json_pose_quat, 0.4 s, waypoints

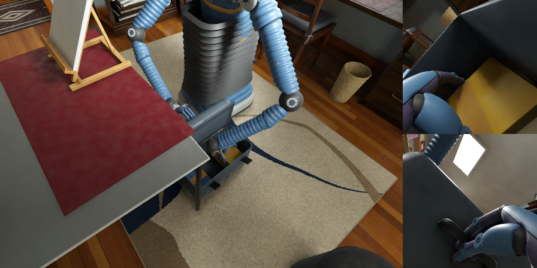R 431 289 358, -7 94 -34, -3 34 94, 0, tips 15 30 145, 23 48 142, 6 43 141, -10 48 138. L 302 482 137, -12 -1 -99, 99 6 -12, 116, tips 15 25 139, 23 -115 140, 6 -114 141, -10 -114 136. Camera 937 992 1462, -36 -45 -81, -80 60 3
{"right": {"position": [0.431, 0.289, 0.358], "rotation": [0.021, 0.031, -0.819, -0.573], "gripper": 0.000, "thumb": [0.015, 0.030, 0.145], "index": [0.023, 0.048, 0.142], "middle": [0.006, 0.043, 0.141], "ring": [-0.010, 0.048, 0.138]}, "left": {"position": [0.302, 0.482, 0.137], "rotation": [0.040, -0.686, -0.726, 0.043], "gripper": 0.116, "thumb": [0.015, 0.025, 0.139], "index": [0.023, -0.115, 0.140], "middle": [0.006, -0.114, 0.141], "ring": [-0.010, -0.114, 0.136]}}

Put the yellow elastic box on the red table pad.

{"right": {"position": [0.430, 0.289, 0.359], "rotation": [0.020, 0.031, -0.819, -0.573], "thumb": [0.016, 0.050, 0.143], "index": [0.019, 0.034, 0.136], "middle": [0.005, 0.043, 0.141], "ring": [-0.010, 0.040, 0.134]}, "left": {"position": [0.317, 0.485, 0.225], "rotation": [0.040, -0.685, -0.726, 0.045], "gripper": 0.109, "thumb": [0.014, 0.017, 0.141], "index": [0.022, -0.100, 0.144], "middle": [0.006, -0.104, 0.142], "ring": [-0.010, -0.109, 0.137]}}
